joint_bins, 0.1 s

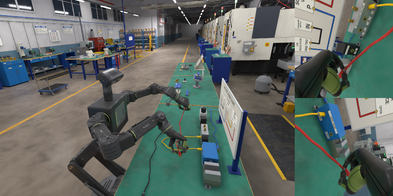R joints 102 51 -90 109 54 -87 33, 549 -274 136, 12 -51 -85, 97 24 -1, 3, tips 17 34 106, 18 58 108, 6 45 63, -10 43 56, -22 42 50. L joints 93 50 -78 109 50 -91 29, 551 274 142, 12 50 -86, -97 24 0, 3, tips 18 -34 106, 18 -59 108, 7 -45 63, -10 -42 56, -22 -42 51. Torso joints 340. Base. Camera 591 -1008 743, -25 90 -36, 97 25 -5

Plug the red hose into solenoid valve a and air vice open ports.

127 127 128 126 128 129 127 0 128 128 128 128 128 128 128 128 128 128 128 128 128 128 128 128 127 128 126 128 129 127 0 128 128 128 128 128 128 128 128 128 128 128 128 128 128 128 128 127 128 128
